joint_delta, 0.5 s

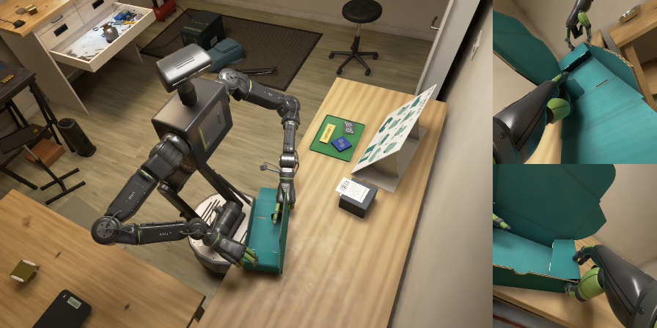R joints -48 79 24 132 22 -39 65, 401 -344 932, 27 7 -96, 96 0 27, 54, tips 17 23 124, 25 93 124, 4 92 125, -10 41 66, -21 39 59. L joints 51 28 -80 100 57 -27 -1, 426 -81 859, 11 -36 -93, -33 87 -37, 0, tips 20 -89 77, 35 -143 97, 6 -40 64, -10 -38 58, -22 -38 54. Torso joints 453. Base. Camera 751 -705 2138, -36 49 -79, 87 47 -11

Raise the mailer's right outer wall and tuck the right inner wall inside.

R484468537468630573400498t501502499i499499500m502498500l500501499 L500498498496501498499500t499499500i481501499m500500500r500500500l500500500 B500500500
